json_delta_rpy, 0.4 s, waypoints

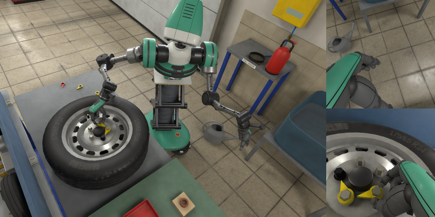R 477 -489 185, 42 16 -89, 39 -92 2, 11, tips 16 28 123, 16 63 125, 6 45 63, -10 43 56, -22 42 51. L 617 373 131, 55 -10 -83, 55 -70 46, 96, tips 15 12 123, 21 -106 124, 4 -106 125, -13 -107 122, -28 -104 102. Base. Camera 1251 -294 1185, -66 14 -74, 8 99 11

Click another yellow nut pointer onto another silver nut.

{"right": {"position": {"x": -0.1, "y": -0.8, "z": 3.6}, "rotation": {"roll": 0.3, "pitch": 0.9, "yaw": -0.3}, "grip": 0.00, "thumb": {"thumb_x": 4.0, "thumb_y": 36.2, "thumb_z": -16.4}, "index": {"index_x": 8.0, "index_y": -36.5, "index_z": -19.8}, "middle": {"middle_x": 0.0, "middle_y": 0.0, "middle_z": 0.1}, "ring": {"ring_x": 0.2, "ring_y": -0.1, "ring_z": -0.8}, "little": {"little_x": -0.1, "little_y": -0.2, "little_z": 0.2}}, "left": {"position": {"x": 1.5, "y": -1.2, "z": 0.6}, "rotation": {"roll": 0.1, "pitch": 0.1, "yaw": 0.0}}, "base": {"forward": -0.1, "left": -0.1, "turn_left": 0.0}}
